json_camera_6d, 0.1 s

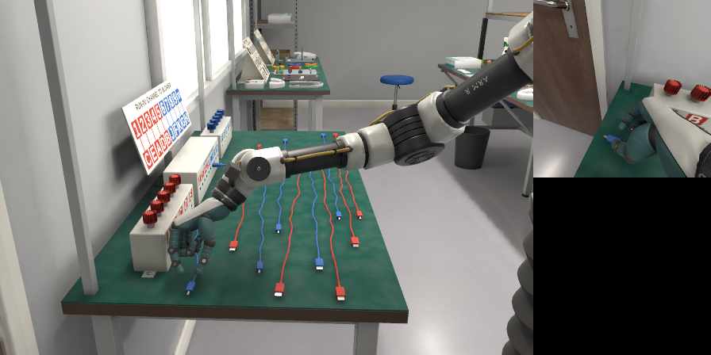R -144 169 890, -3 98 -19, -100 -1 8, 9, tips 15 30 124, 15 64 125, 6 44 74, -10 40 66, -21 39 60. Base. Camera 507, -1 -94 -35
{"arm": {"position": [-0.144, 0.169, 0.890], "rotation": [-0.079, -0.196, -0.977, -0.996, -0.013, 0.083], "gripper": 0.009, "thumb": [0.015, 0.030, 0.124], "index": [0.015, 0.064, 0.125], "middle": [0.006, 0.044, 0.074], "ring": [-0.010, 0.040, 0.066], "little": [-0.021, 0.039, 0.060]}, "base": [0.000, 0.000, 0.000]}

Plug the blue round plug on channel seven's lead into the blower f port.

{"arm": {"position": [-0.144, 0.189, 0.892], "rotation": [-0.080, -0.193, -0.978, -0.996, -0.018, 0.085], "gripper": 0.010, "thumb": [0.015, 0.029, 0.125], "index": [0.015, 0.065, 0.125], "middle": [0.006, 0.044, 0.074], "ring": [-0.010, 0.040, 0.067], "little": [-0.021, 0.039, 0.060]}, "base": [0.000, 0.000, 0.000]}
